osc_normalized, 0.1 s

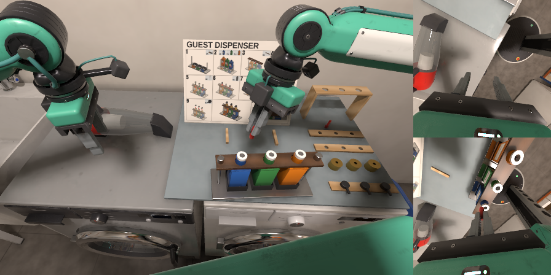R 413 -186 240, -11 25 -96, -90 -44 -1, 7. L 443 159 251, 0 0 -100, -100 -3 0, 54. Base. Camera 131 -16 570, 64 -13 -76, -20 -98 0

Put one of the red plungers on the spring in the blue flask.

[-0.032, 0.034, -0.064, 0.000, 0.000, 0.000, 0.99, 0.001, 0.002, -0.001, 0.000, 0.000, 0.000, 0.02, 0.000, 0.000, 0.000]
